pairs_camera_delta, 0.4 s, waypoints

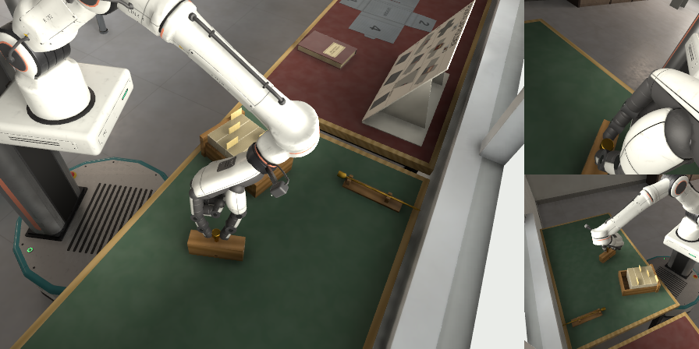R -100 122 808, -10 81 57, -99 -13 2, 3, tips 22 48 176, 23 83 178, 9 62 102, -14 57 91, -30 56 81. Base. Camera 1567, 7 -61 -79

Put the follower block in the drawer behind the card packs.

position x=+4 y=-14 z=-11 rotation rx=+0.0 ry=-0.7 rz=-1.0 grip=-3 thumb thumb_x=+2 thumb_y=+22 thumb_z=-7 index index_x=+4 index_y=-21 index_z=-8 middle middle_x=+0 middle_y=+0 middle_z=-7 ring ring_x=+0 ring_y=+1 ring_z=-6 little little_x=+1 little_y=+2 little_z=-5 | base forward=+0 left=+0 turn_left=+0.0
